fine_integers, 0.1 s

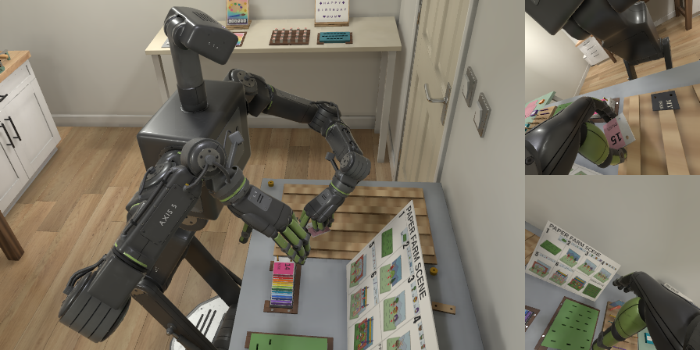R 302 -308 420, 0 0 -100, 100 0 0, 96, tips 15 -12 123, 21 106 124, 4 106 125, -13 107 122, -28 104 102. L 307 65 94, 0 0 -100, 76 65 0, 55, tips 15 -11 125, 24 -81 126, 6 -81 125, -10 -41 60, -21 -40 54. Base. Camera 506 -874 1069, -27 73 -63, 95 30 -7
30208,-30803,41967,-22207,-22209,28,9600,1495,-1204,12306,2111,10565,12424,395,10633,12532,-1254,10668,12163,-2814,10435,10223,30688,6518,9432,13155,28526,-44,5472,1493,-1134,12463,2388,-8113,12555,638,-8098,12516,-966,-4100,6009,-2133,-4036,5442,0,0,0

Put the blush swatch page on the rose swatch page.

30211,-30851,41958,-22210,-22216,37,9600,1492,-1200,12307,2113,10562,12425,393,10631,12533,-1256,10666,12164,-2816,10434,10224,28065,1093,9299,15961,27085,-24,3982,1495,-1641,12446,2375,-7965,12536,634,-7827,12497,-976,-4117,6037,-2100,-4034,5432,0,5,1
